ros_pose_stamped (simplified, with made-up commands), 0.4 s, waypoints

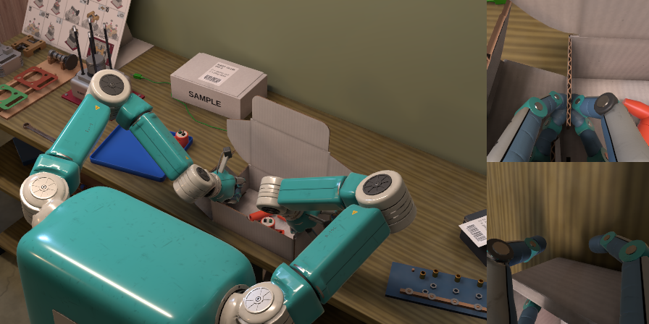R 490 -149 57, 57 -28 -77, -42 71 -57, 63, tips 0 -37 123, 36 0 123, 0 39 123, -39 0 123. L 504 106 46, 78 -2 -63, 43 -70 56, 1, tips 0 8 122, 6 0 123, 0 -7 122, -8 0 122. Base. Camera -624 -695 1296, 63 43 -64, 56 -83 -1
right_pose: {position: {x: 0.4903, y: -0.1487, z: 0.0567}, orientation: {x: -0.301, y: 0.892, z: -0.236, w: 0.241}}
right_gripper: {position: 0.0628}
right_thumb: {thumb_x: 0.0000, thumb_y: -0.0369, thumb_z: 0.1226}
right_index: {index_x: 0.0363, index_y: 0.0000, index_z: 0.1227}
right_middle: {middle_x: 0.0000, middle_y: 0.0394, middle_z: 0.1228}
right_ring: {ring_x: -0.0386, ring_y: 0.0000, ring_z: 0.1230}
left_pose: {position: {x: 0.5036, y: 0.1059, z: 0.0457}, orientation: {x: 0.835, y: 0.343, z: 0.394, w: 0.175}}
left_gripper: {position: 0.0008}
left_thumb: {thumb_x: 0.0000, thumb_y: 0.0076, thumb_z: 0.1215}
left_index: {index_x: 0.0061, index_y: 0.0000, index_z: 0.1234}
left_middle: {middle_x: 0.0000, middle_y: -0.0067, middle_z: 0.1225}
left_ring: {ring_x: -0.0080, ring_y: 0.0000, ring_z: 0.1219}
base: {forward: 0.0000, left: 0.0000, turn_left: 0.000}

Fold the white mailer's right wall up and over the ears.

right_pose: {position: {x: 0.4919, y: -0.1543, z: 0.0421}, orientation: {x: -0.300, y: 0.893, z: -0.242, w: 0.235}}
right_gripper: {position: 0.0453}
right_thumb: {thumb_x: 0.0000, thumb_y: -0.0371, thumb_z: 0.1227}
right_index: {index_x: 0.0366, index_y: 0.0000, index_z: 0.1227}
right_middle: {middle_x: 0.0000, middle_y: 0.0290, middle_z: 0.1226}
right_ring: {ring_x: -0.0320, ring_y: 0.0000, ring_z: 0.1222}
left_pose: {position: {x: 0.5049, y: 0.1079, z: 0.0339}, orientation: {x: 0.832, y: 0.339, z: 0.402, w: 0.178}}
left_gripper: {position: 0.0000}
left_thumb: {thumb_x: 0.0000, thumb_y: -0.0187, thumb_z: 0.0992}
left_index: {index_x: -0.0340, index_y: 0.0000, index_z: 0.0804}
left_middle: {middle_x: 0.0000, middle_y: 0.0314, middle_z: 0.0825}
left_ring: {ring_x: 0.0288, ring_y: 0.0000, ring_z: 0.0841}
base: {forward: 0.0000, left: 0.0000, turn_left: -0.001}
